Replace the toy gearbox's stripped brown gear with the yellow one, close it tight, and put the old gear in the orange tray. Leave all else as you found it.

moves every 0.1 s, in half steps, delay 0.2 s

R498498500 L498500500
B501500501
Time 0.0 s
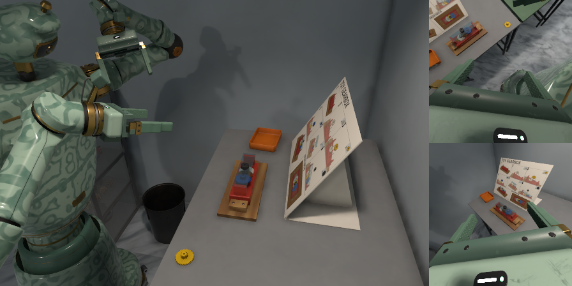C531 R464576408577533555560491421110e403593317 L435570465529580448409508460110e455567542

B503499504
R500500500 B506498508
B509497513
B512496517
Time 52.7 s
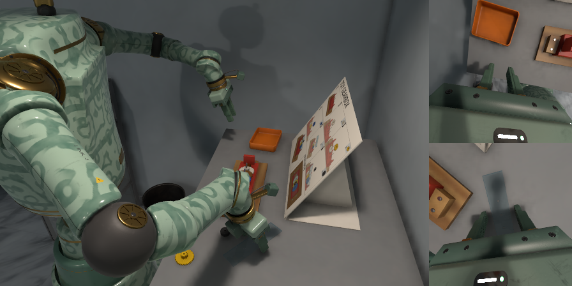C531 R518654387526595520561500421058e465576321 L509625506533594504472514405028e439568554

R498476502500500500492
R499470515500496500500
R498466529500494500493
R495454548500494500500
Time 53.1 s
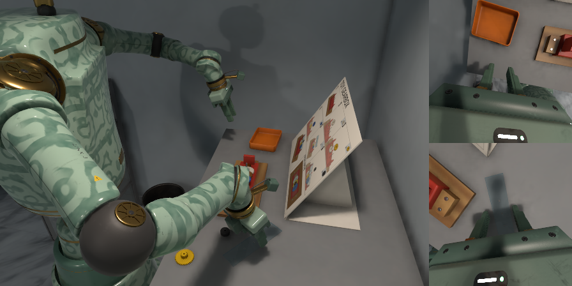C531 R518649388526594520562500422050e466574320 L509625506533594504472514405028e439568554

R496440562500494500492
R496434572500492500500
R495436578500492500493
R494444585500494500500
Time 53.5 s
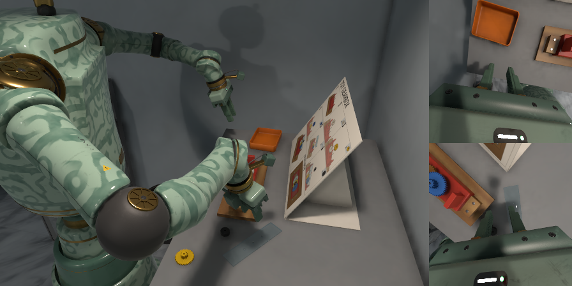C531 R517637401525594522566500425035e472571326 L509625506533594504472514405028e439568554

R493456591500494500500
R494478595500492500500
R494496595502492500500
R495510580502494498500
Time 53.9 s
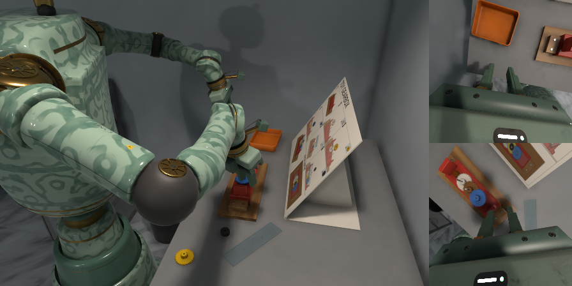C531 R516628421524594523570500429028e481570340 L509625506533594504472514405028e439568554

R495516558502494498500
R496510531
hold
R500500500
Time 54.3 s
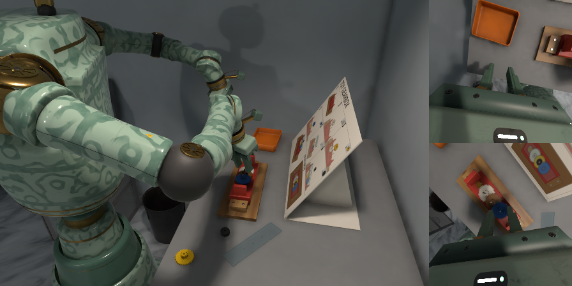C531 R515631435523594525573500432028e485572351 L509626506533594504472514405028e439568554

hold
R500502500
R500514500
R500526500
R500528500
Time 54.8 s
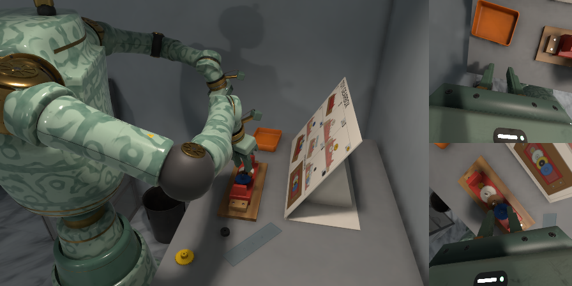C531 R515631435523594525573500432028e484573351 L509625506533594504472514405028e439568554

R500524500
R498520498
R498516498
hold
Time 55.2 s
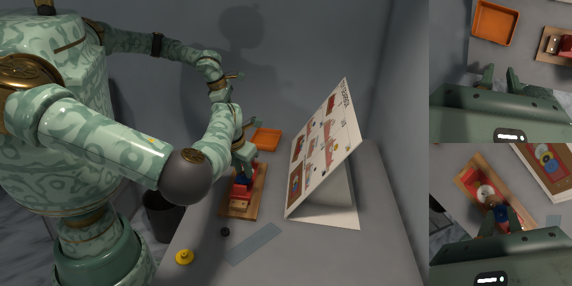C531 R515638435523594525573500431028e483576352 L509626506533594504472514405028e439568554

hold
hold
R498500500500500500472
hold
hold
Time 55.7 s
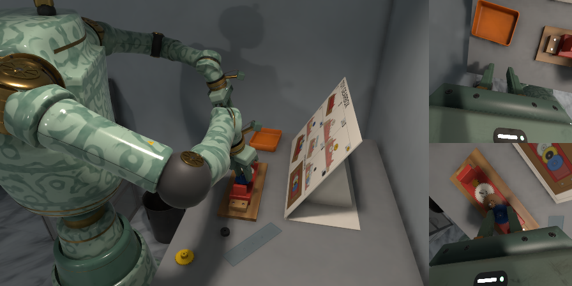C531 R515639435523594525573500432028e483577352 L509625506533594504472514405028e439568554

R500498500
hold
hold
hold
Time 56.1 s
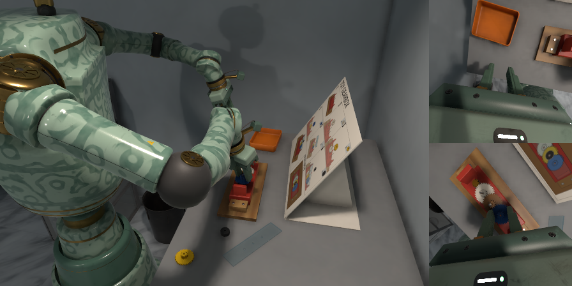C531 R515639435523594525573500432016e483577352 L509625506533594504472514405028e439568554

hold
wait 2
R500486500 L500500482498514500500
R500472500 L503502463496528503500
R500464498 L505504444496534503500
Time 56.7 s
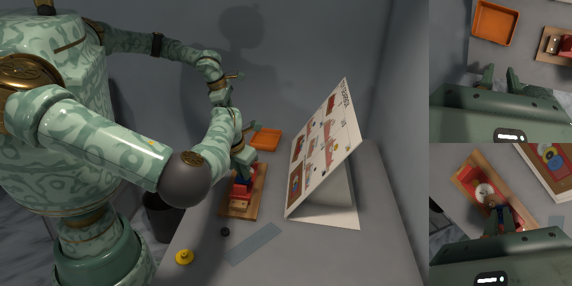C531 R515638435523594525573500431013e483576352 L509626504533594502468513406028e440568554

R497466496 L507506429494534501500
R487476486500502500500 L507506419494534501500
R474484472500504500500 L506506413494534503500
R458488453500506500500 L507506411496534503500
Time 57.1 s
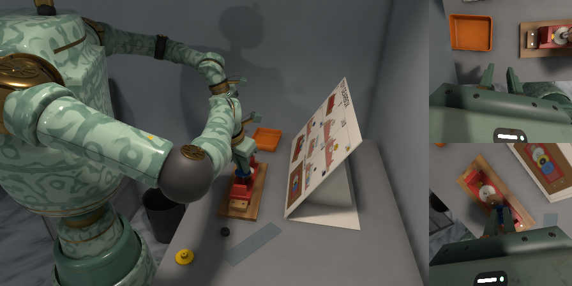C531 R513631433524594525572500431013e484573350 L511627487530595489442509419028e446570549

R447488439500506500500 L507506411496534501500
R438494433498506502500 L507506411494534501500
R436506431498506502500 L506506413494534501500
R443532438500506502500 L506506413494534503500
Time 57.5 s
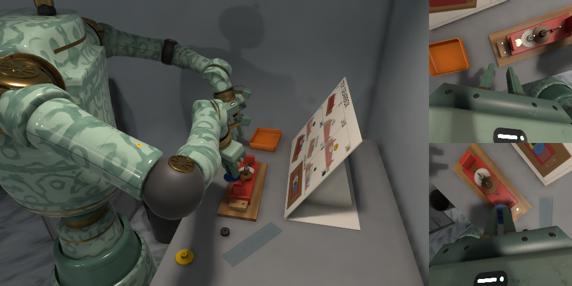C531 R503629421525594524569500428013e479571337 L513629470525595480425506434028e455573538

R450556444500506502500 L507506413494534503500
R456570452500506500500 L508506415494534501500
R461572459500506500500 L505506422494534501500
R469562467500506500500 L503504434494534501500
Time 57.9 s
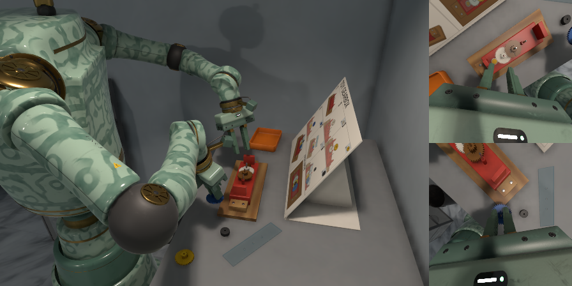C531 R492640409526594523566500425013e470576326 L515630451516594471410502456028e463574525

R477548476500506500500 L503502451496532501500
R485534487 L501500473496520501500
R493524495
R498516500
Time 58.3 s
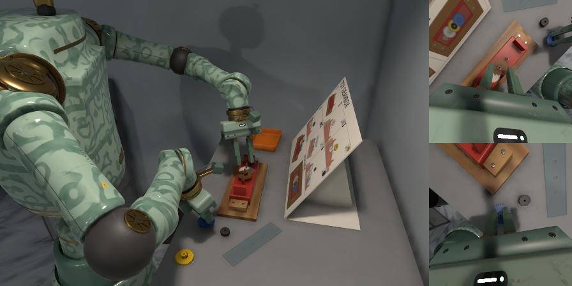C531 R487652403526594522563500422013e464580322 L516631440508593465403499477028e467574516

R500510502
hold
R500500500
hold
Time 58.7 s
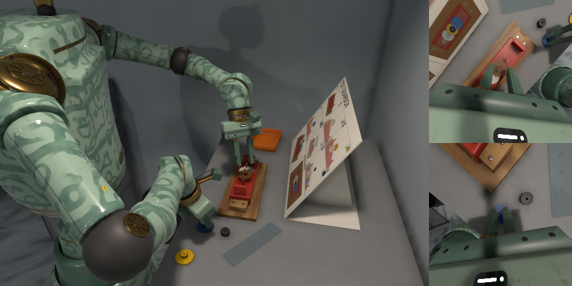C531 R487654403526594522563500422013e464581323 L515631440508593464403500477028e467575516

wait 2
R500498500500500500516 L500516498502500500500
L500532498
L500534498
R498496500 L498528498
R498494500 L498522500
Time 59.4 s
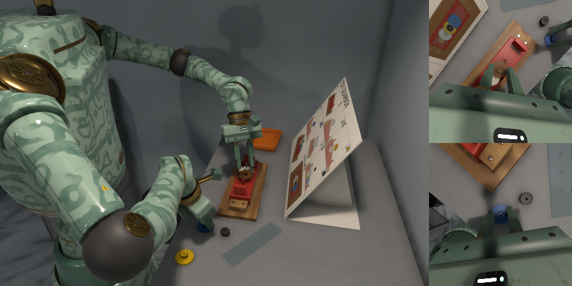C531 R487654403526594522563500422029e464581323 L516636439508593465403500477028e466577515

R500492500 L498518502500500498472
R500484500 L500510500
R498478498
R493484485498502500500
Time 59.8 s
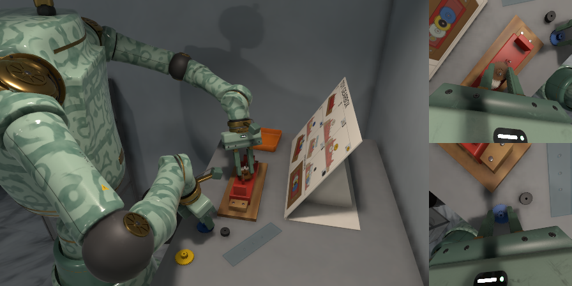C531 R487652403526594522563500422029e464580322 L516640439509593465403500477013e466579514

R486492468498504502500
R476492450498504502500
R467490435498504502500
R463490428496504503500
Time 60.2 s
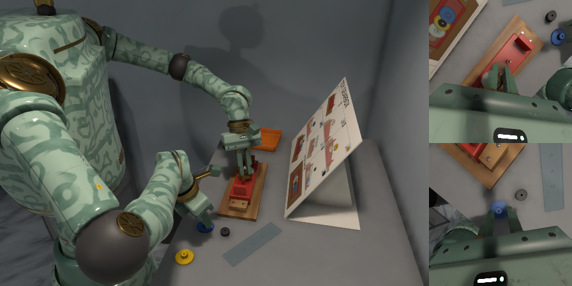C531 R485649398526594520562500421029e460577317 L516640439509593465403500477012e466579514

R463490428496504503500
R469490437499504504500
R474492452499502504500
R485496474
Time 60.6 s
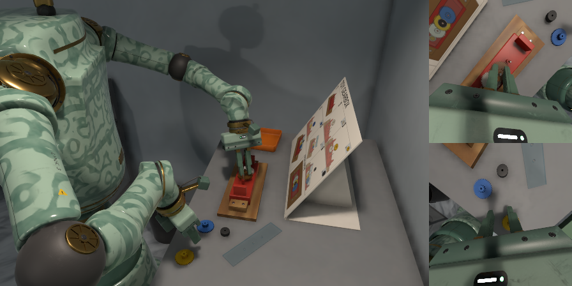C531 R477647383525595518559500419029e449569305 L516640439509593465403501477012e466579514

hold
hold
hold
hold
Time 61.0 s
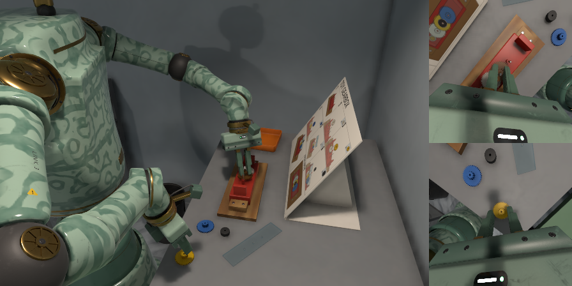C531 R475646378524596517559500419029e446566303 L516640439509593465403500477012e466579514

hold
R502512502
R502526502
R500528500
R500522500
R500518500
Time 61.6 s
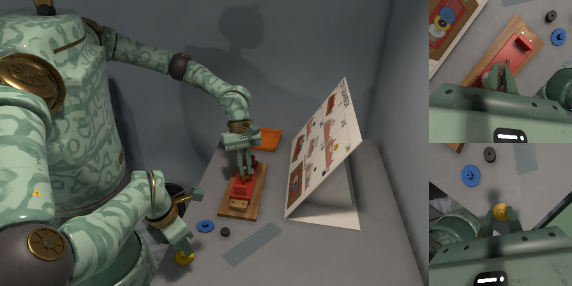C531 R475650378523596517559500419029e447569304 L516640439509593465403500477012e466579514

R500512500
R500506500
R498502500500502500500
hold
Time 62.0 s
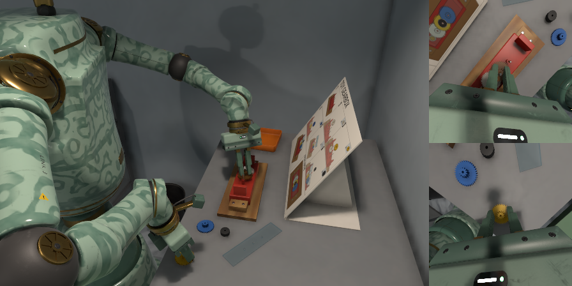C531 R475653378524596517559500419029e447570305 L516640439509593465403500477012e466579514

R500498500500500500472
hold
hold
hold
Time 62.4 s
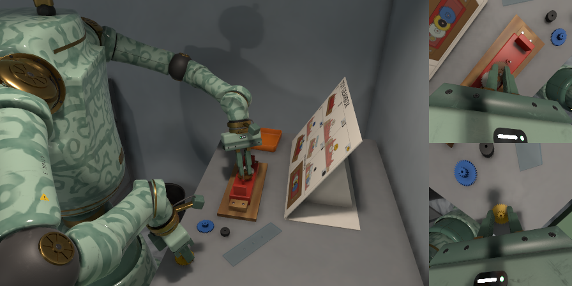C531 R475654378524596517558500419013e447570305 L516640439509593465403500477012e466579514

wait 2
R500486500 L498480500
R500474502 L498460500
R509470515500498500500 L500448500
R521470533500494500500 L500450502500498502500
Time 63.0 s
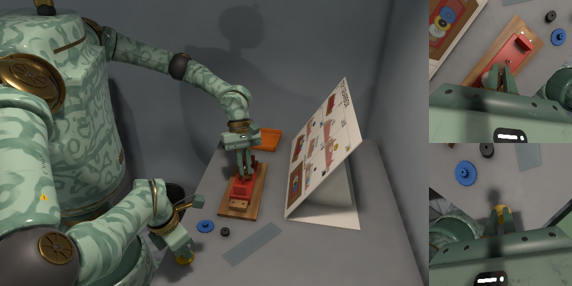C531 R475652378524596517558500419013e447569304 L516638439509593465403501477012e466577516

R533464553498492500500 L507466517500486502500
R543454565500494500500 L517478535500476500500
R549448574500494500500 L526484558500470500500
R549446576500494498500e575496559 L529488576500470500500
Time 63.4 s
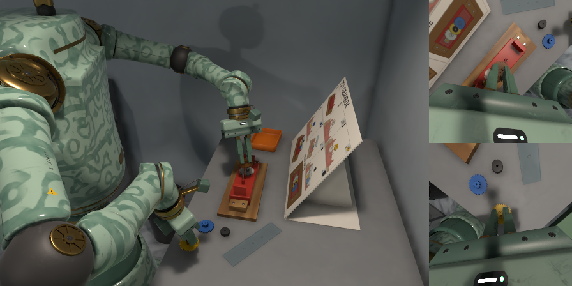C531 R481644387523596518562500421013e456571310 L517629442511593466405500470012e467573519

R552448578500494498500 L533492587500470500500
R552452579500494500500 L536496591500470498500
R553462581500494500500 L538502592502470498500
R555472583500494500500 L538508592502468500500e477506531
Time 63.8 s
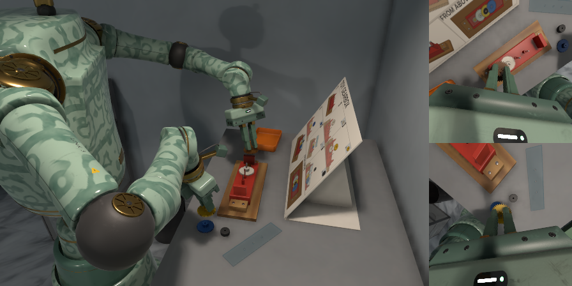C531 R492633404522596519565500424013e472569325 L524626459518593469414500449012e462571529

R558484587500494500500 L536514593500468500500
R558492589502494498500 L536520593500470500500
R558500587502494498500 L536522591500470500500
R557506583502494498500 L534524589502470498500
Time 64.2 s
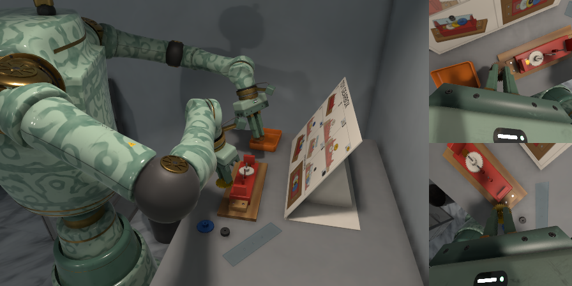C531 R506628425521596519569500428013e483569343 L533630482525593475430500428012e458573535

R548512570502494498500 L533526587502470498500
R535514554502494498500 L533526585502468498500
R518510527 L528522572500468500500
R505504507 L521516553500472500500
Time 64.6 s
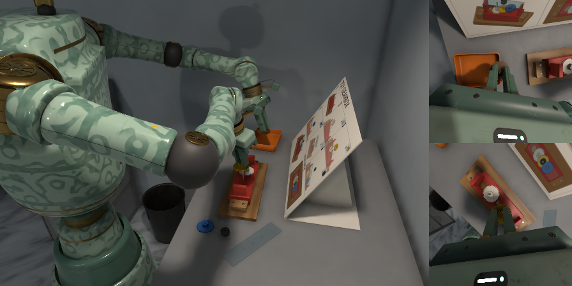C531 R516629440520596520572500430013e487571360 L539635499530593481446500416012e456574537

L512506528502484498500
L503500507502494498500
hold
hold
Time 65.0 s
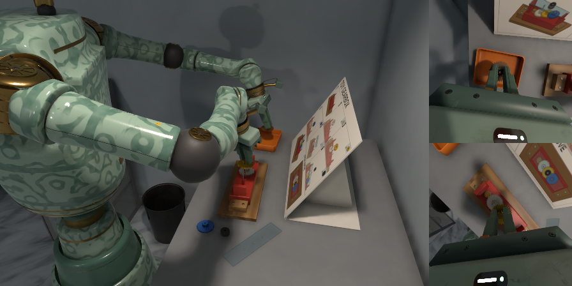C531 R517630442521596521572500431013e487571361 L543638509533593486461501408012e456575536

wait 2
L498498500
R496504501
R496506501500498502500
R498508500
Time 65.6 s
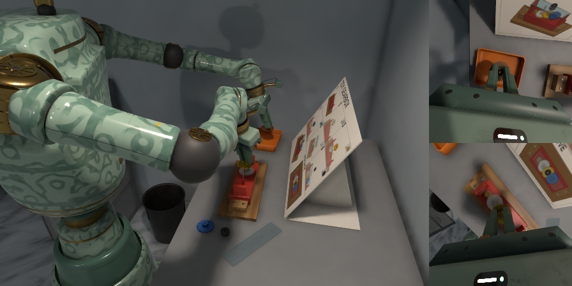C531 R517631442520596521572500431013e487572361 L543638509534593486461501408012e456575536

R498508498502500500500
R498506498503500495500
R498504498505500493500
R495504497505500495500
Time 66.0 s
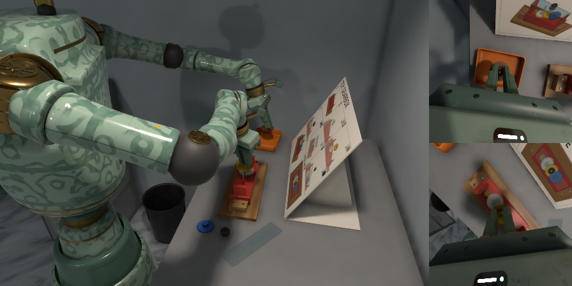C531 R517633442521595523573500432013e486573360 L543638509534593486461501408012e456575536

R497506496504500497500
R497508496
R497508496
R497508496
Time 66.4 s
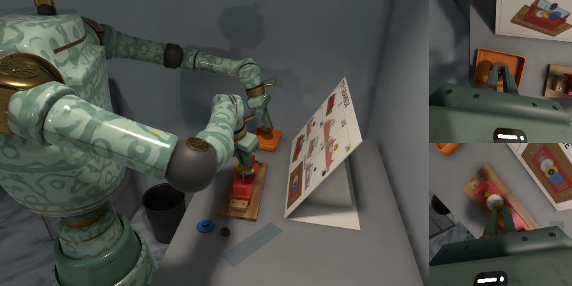C531 R517634442524594526573500432013e486575358 L543638509534593486461501408012e456575536

R498510498
R498510498496500503500
R498510498493500505500
R500512500493500507500
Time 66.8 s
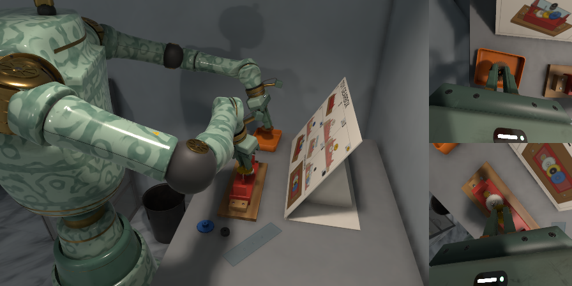C531 R517636442523594525573500432013e485575359 L543638509534593486461501408012e456575536

R500512500495500505500
R500510500
R498510500
R498510500
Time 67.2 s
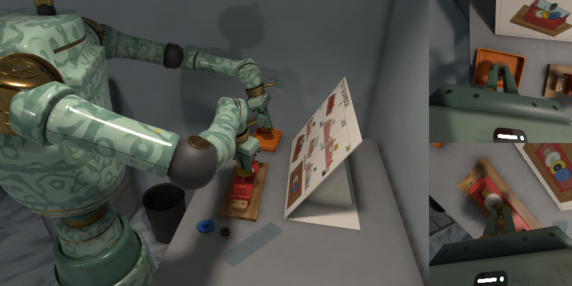C531 R517639442520596521573500432013e486576362 L543638509534593486461501408012e456575536

R500510500
R500510500
R498506498
R498504498
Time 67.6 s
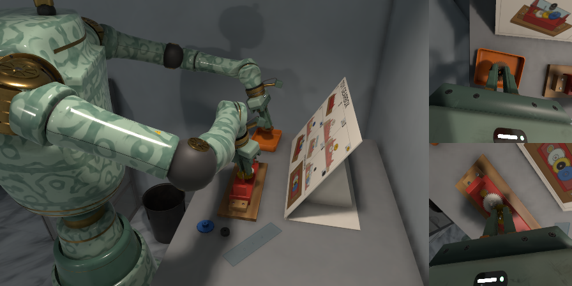C531 R517641442520596521573500432013e485577362 L543638509534593486461501408012e456575536

L500500500
hold
hold
R500502500500500500515
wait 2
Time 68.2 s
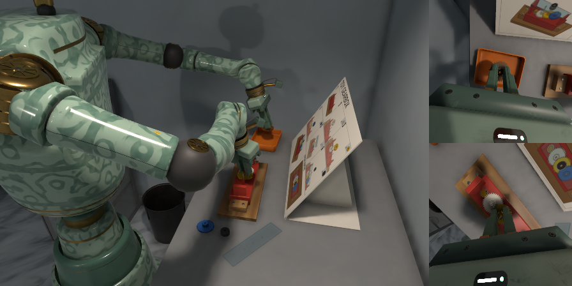C531 R517641442520596521573500432013e485577362 L543638509534593486461501408012e456575536

R498496500
R498494500
R500490498
R500480498
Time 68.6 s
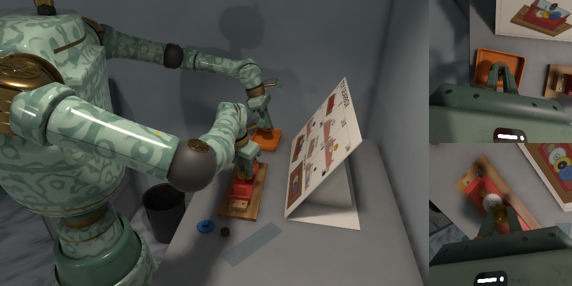C531 R517641442520596521573500432028e485577362 L543638509534593486461501408012e456575536

R498472500
R498468500
R497468496
R489478484
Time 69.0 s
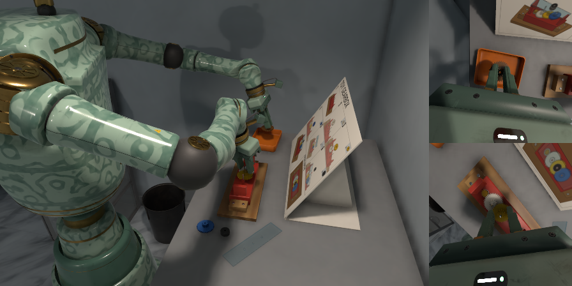C531 R517636442520596521573500432028e486574361 L543638509534593486461501408012e456575536

R475488468500498500500
R459488449502496500500
R448486433502496500500
R440490424502496500500
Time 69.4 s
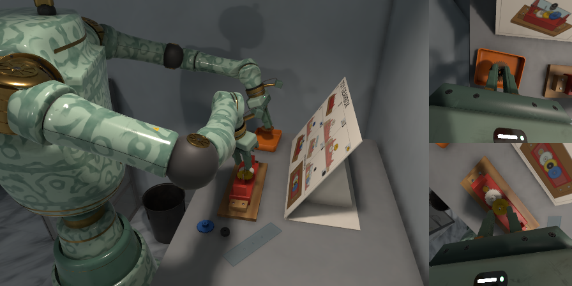C531 R513632437520595522574500432028e485572352 L543638509534593486461500408012e456575536

R438498420500496500500
R438516422500496500500
R443534428502496500500
R449550435502496500500
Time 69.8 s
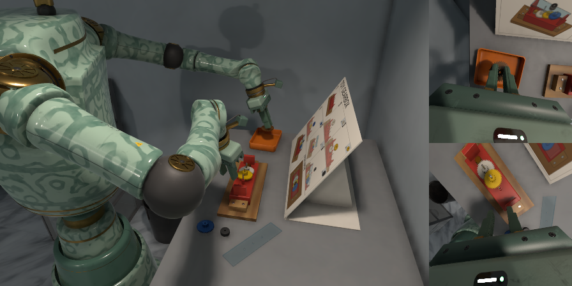C531 R500630420521595524576500434028e478572334 L543638509534593486461500408012e456575536

R452560442502496500500
R460554453502496500500
R470542463500496498500
R484524479
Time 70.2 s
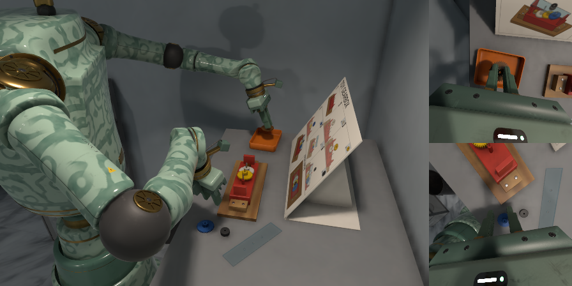C531 R490642407521594526578501437028e466576321 L543638509534593486461501408012e456575536

R493506493500498500500
hold
hold
R500512502
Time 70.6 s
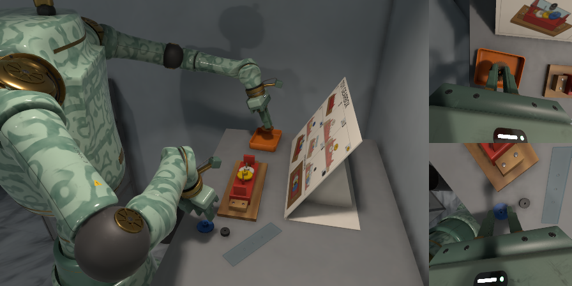C531 R487646403521594526579500438028e463576319 L543638509534593486461501408012e456575536

R501526504502500500500
R500528502
R498524500
R498518500
